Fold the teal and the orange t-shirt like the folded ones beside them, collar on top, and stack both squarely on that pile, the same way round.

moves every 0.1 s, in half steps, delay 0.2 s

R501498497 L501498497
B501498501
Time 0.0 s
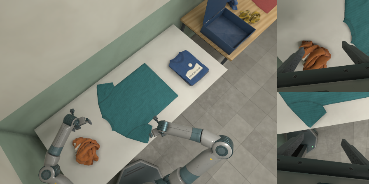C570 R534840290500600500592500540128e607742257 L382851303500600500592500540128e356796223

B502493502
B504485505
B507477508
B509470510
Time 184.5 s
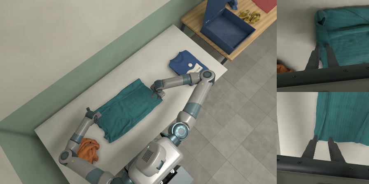C570 R534868372500600500433500574037e615776373 L401902322499600500574501567021e376814243

L496500493
L496502493502500499489
L495502491
L492500490
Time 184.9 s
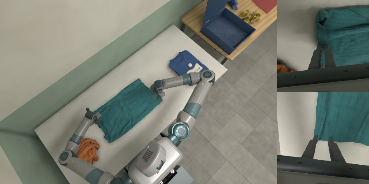C570 R534868372500600500433500574037e615776373 L400902321500600500574501567011e376814243

L492500490
hold
hold
hold
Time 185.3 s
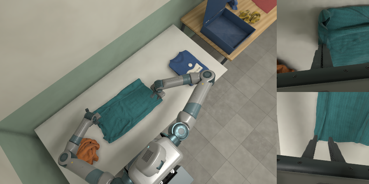C570 R534868372500600500433500574037e615776373 L399903320500600500575500567002e375814241

hold
L496494497502500499500
L495490496503500496500
L493478495507500492500
L489470492511500487500
L483466489517500481500
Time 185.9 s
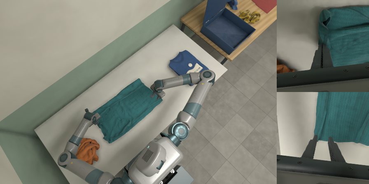C570 R534868372500600500433500574037e615776373 L398902320501600501574499567002e375814240

L476468486523498476500
L469478481526498472500
L465488478526500469500
L460498474526500469500
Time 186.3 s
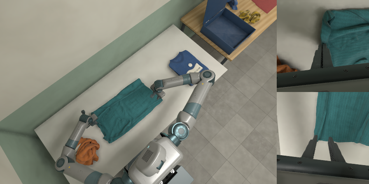C570 R534868372500600500433500574037e615776373 L397898319508599507574490566002e372813231

L459506472526500469500
L458512470527500471500
L462516473527498471500
L467520477525498475500
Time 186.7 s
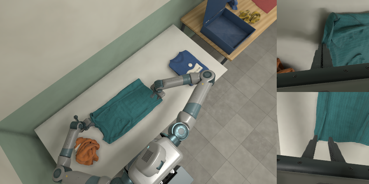C570 R534868372500600500433500574037e615776373 L391897316524595521570468563002e369815217

L475524484521498479500
L483522489515500485500
L489516492510500490500
hold
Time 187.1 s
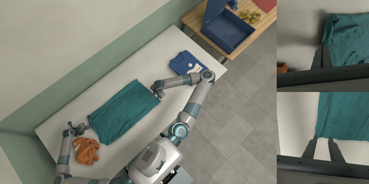C570 R534868372500600500433500574037e615776373 L385900312539585535563447557002e370820206

hold
hold
hold
hold
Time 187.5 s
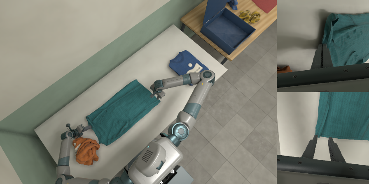C570 R534868372500600500433500574037e615776373 L383903311543581539560442554002e372823205

L501500497500500500512
L498498496500500500516
L496498493
L492496490
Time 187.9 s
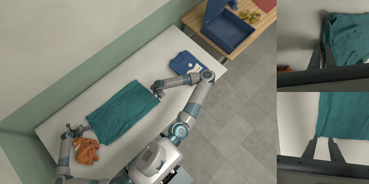C570 R534868372500600500433500574037e615776373 L383903311543581539560442555018e372823205

L491496489
L488496486
L480498481e496492493
L475496475
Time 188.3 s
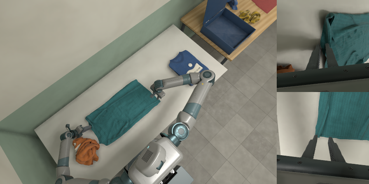C570 R534868372500600500433500574037e615776373 L382902310543581539560442555018e371823204

L467492470497500504500
L465482467493500508506
L469462469486500517500
L478438476480500525508
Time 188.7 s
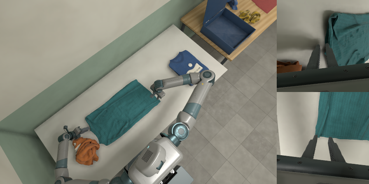C570 R534868372500600500433500574037e615776373 L378902306542582538561443555019e371821202

L490416490474500531500
L505404502468500534508
L520400516467500536500e480426575
L533404527467500536504
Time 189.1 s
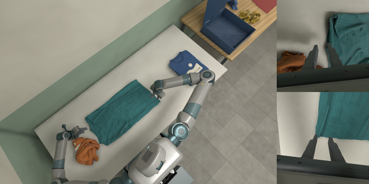C570 R534868372500600500433500574037e615776373 L374894303533589530566455560032e367813201

L538418532469500535500
L534436529474500531500
L524458519482500521500
hold
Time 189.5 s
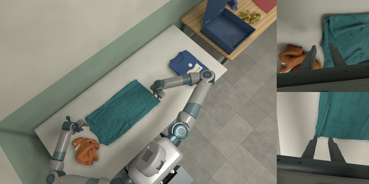C570 R534868372500600500433500574037e615776373 L379879306514598513573480566044e365802213

L504490500496500505500
L502496499
hold
hold
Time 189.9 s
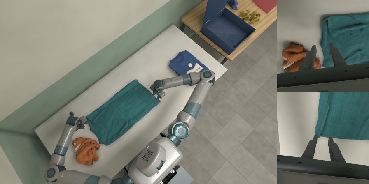C570 R534868372500600500433500574037e615776373 L381874309505600505574493567044e365798221

R501498497500502500500 L504498498500502500500
R501498497500504500500 L509498500500504500500
R503498496500508500500 L517498502500508500500
R503498496502514499500 L527500503500514500500
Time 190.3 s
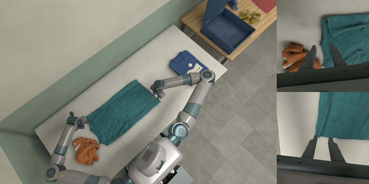C570 R534868372500600500433500575037e615776373 L382874309505600505574493567044e365798222

R505500497502520499500 L538500506500520500500
R505500497500524500500 L548500508500524500500
R507502496500530500500e499498498 L559500511501530502500
R506502494500536500500e499498498 L566502512501534502500
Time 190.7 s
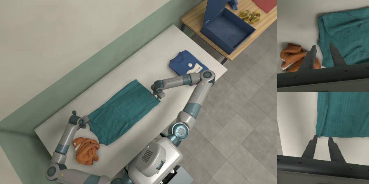C570 R534869372500600500440500580037e616776373 L386874310505600504579493560044e366799224

R508504493500540500500e499500498 L576502513499540503500
R508508493500544500500 L578506514499544503500
R509510495500546500500 L581506515499548503500
R509512495500548500500 L578506514501548502500
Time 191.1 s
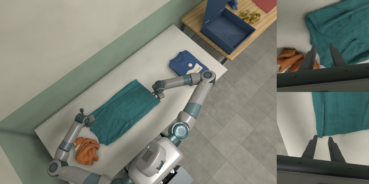C570 R535869371500600500454500589037e616776372 L395874312505600503588494546044e367799229

R508514493500548500500 L577508512501548502500e519504551
R508516493502548499500 L575510511501548502497e519500551
R508518493502548499500 L572510510499548503500e522504552
R508520493500548500500 L569512510499548503500e524508551
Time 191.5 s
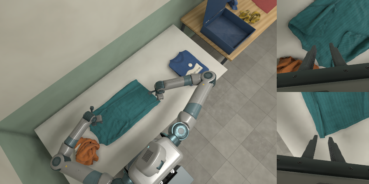C570 R537871371500600500479500598037e617777372 L408876315504600502598496521044e370801237

R506522494500548500500 L567514509499548503500e524510548
R506524494500548500500 L564516508501548502500e522508545
R506524494500548500500 L560518506501548502500
R506526494500548500500 L557520505501548502500
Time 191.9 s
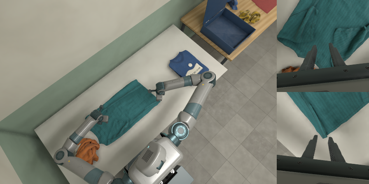C570 R538875370500600500506500600037e618778371 L420878318503600501600497494041e373801245

R503526494500548500500e490502508 L555520504499548503500
R503528494500548500500 L552522503499548503500
R502530495502548499500 L549522502499548503500
R503532494502548499500 L547524502501548502500
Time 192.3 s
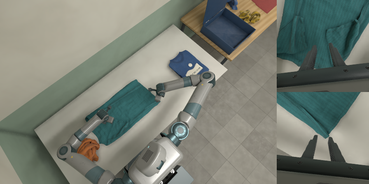C570 R539880370500600499536500593037e617780372 L430882319501600500593499464041e377803252

R502536495500544500500 L544528501501544502500
R504540495500538500500 L541536500500538500500
R503548496501530502500 L536546499500530500500
R503554496501524502500 L530556497500524500500
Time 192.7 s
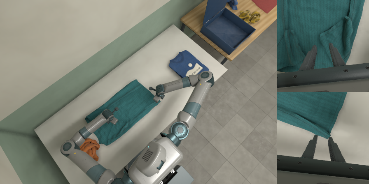C570 R539886369501600500559500581037e615781373 L438886320500600500581500441041e381804258

R502554495500520500500 L526558497500520500500
R500552496500516500500 L521556497500516500500
R500544496500512500500 L517548498502514499500
R501536497500510500500 L513540495502510499500
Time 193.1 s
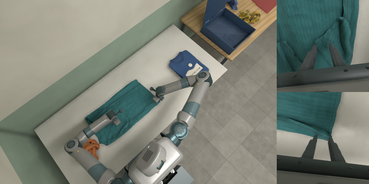C570 R540895369500600499570500571037e613784374 L443895320500600499572499430041e384809261

R501524497500508500500 L509528495502508499500
R501514497 L505520497
R501506497
R501502497e497510499
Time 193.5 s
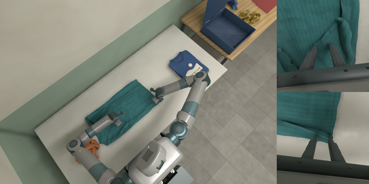C570 R540901369501600499574500568037e610786376 L445902320500600500567500426041e387814261

hold
hold
hold
hold
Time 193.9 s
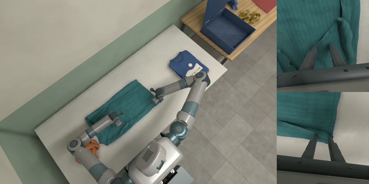C570 R540901369501600499574500567037e610787375 L445903320500600500567500426041e387815261

R500500496 L499500498
R500506496 L501506497
R499508498 L501508497
R499508498 L501508497
hold
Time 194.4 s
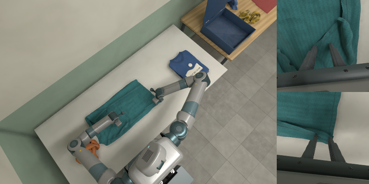C570 R540902369500600499574500567037e610787375 L445903320500600500567500426041e387815261

L499504498500500500497
L501502497500500500508
L501502497
hold
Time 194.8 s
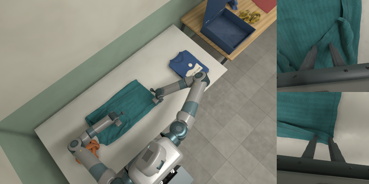C570 R540903369500600499574500567037e610788376 L445904320500600500567500426041e387816261

R501500497
hold
hold
hold
hold
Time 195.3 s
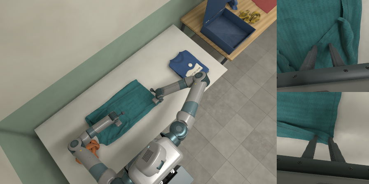C570 R540903369500600499574500567037e610788376 L445904320500600500567500426039e388816261

R499500498
L498502496
R499502498
hold
R501502497 L501500497
R501502497502500499493 L501500497500500500493
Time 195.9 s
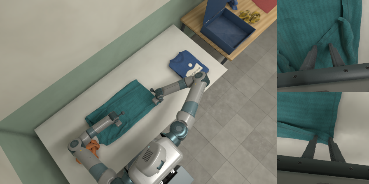C570 R540904369500600499574500567037e609788376 L445905320500600500567500426039e388816261

R498502496 L502500495
R497502495500500500497 L503500494500500500496
R496500493 L504502491
R496500493500500500494 L504500491500500500494
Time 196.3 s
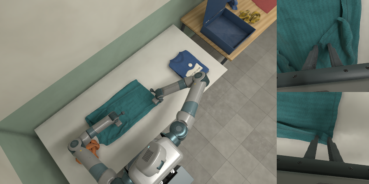C570 R540904369501600500574500567027e609789376 L445905320500600500567500426029e388816261

R493498492 L506500490
R493500492500500500496 L506502490500500500494
R493500492 L506502490
R496500493500500500495 L506502490500500500495
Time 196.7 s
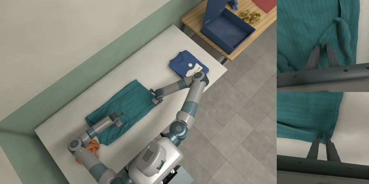C570 R539905368501600500574500567017e608789376 L446905319500600500567500426018e388816261

R496500493 L506502490
R495500491500500500494 L506502490500500500493
R492500490500500500494 L508502489498500501493
R492500490500500500495 L507502487
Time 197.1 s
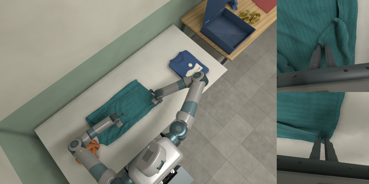C570 R538905368501600500574500567012e607789377 L447904318500600500567500426013e388816261

R493500492
L504502491
hold
hold
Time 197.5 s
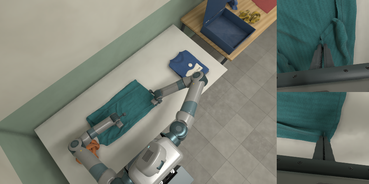C570 R537905367501600500574500567002e606790377 L448904317500600500567500426007e388817261

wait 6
R496496500 L498496496
R493492504 L495488496
R490482510501500502500 L486474496
R485474515 L480462497502500499500
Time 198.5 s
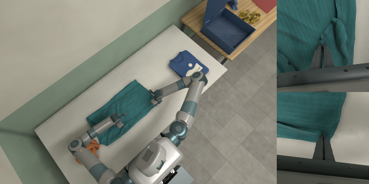C570 R537904367501600500574500567002e606790377 L448904317500600500567500426007e388817261

R485466518 L477452499
R483466519 L477450499
R485470515 L481458499
R490478510 L485470497
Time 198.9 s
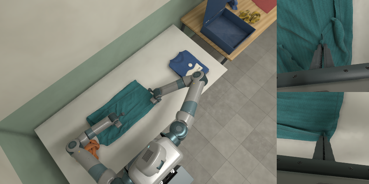C570 R535901369500600500574500567002e606788377 L445898317500600500567500426007e385814259

R494486506 L490482499
hold
hold
hold
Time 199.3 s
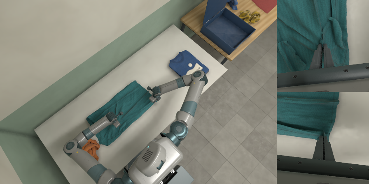C570 R533898371500600500574500567002e606787378 L443894317500600500567500426007e383810258

hold
hold
hold
hold
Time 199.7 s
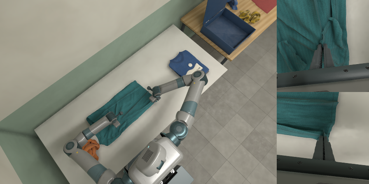C570 R533897372500600500574500567002e606787378 L442894317500600500567500426007e383810258

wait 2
L510512497
L518528499
L524540498
L525542500500502500500
L518530499
hold
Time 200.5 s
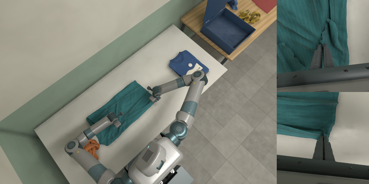C570 R533897371500600500574500567002e606787378 L445897317500600500567500426007e385812259

L504504498
hold
hold
hold
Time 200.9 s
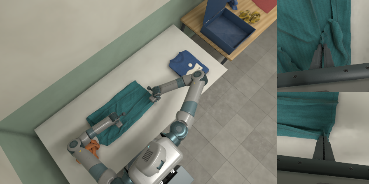C570 R533897372500600500574500567002e606787378 L447901317500600500566500425007e387815260

L499498498500500500512
L496498502500500500526
L494496506
L490494508500500500504
L489490509
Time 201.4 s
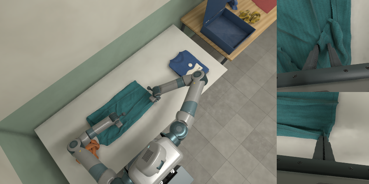C570 R533897371500600500574500567002e606787378 L447901317500600500566500425033e387815260

L489484504
L489474501
L490466499500500500496
L492466498
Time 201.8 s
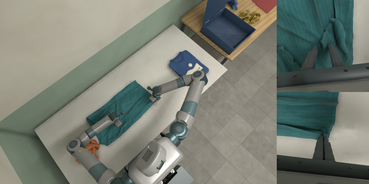C570 R533897372500600500574500567002e606787378 L445900319500600500566499425037e386814261

L494472497
L495482496
hold
hold
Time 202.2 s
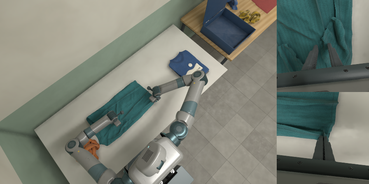C570 R533897371500600500574500567002e606787378 L444896319500600500566500425033e385811260

hold
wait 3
L500498488
L501500477
L499502457e487500480
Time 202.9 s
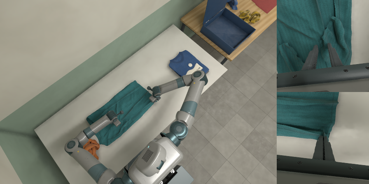C570 R533897371500600500574500567002e606787378 L443894319500600499566499425033e385811260

L499504441503498501497e480500468
L498506435
L499512436
L499526448
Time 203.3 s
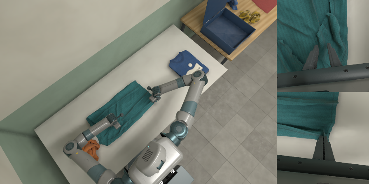C570 R533897372500600500574500567002e606787378 L443895313500600500567500426030e383811257

L498538460
L499540473
L499534482
hold
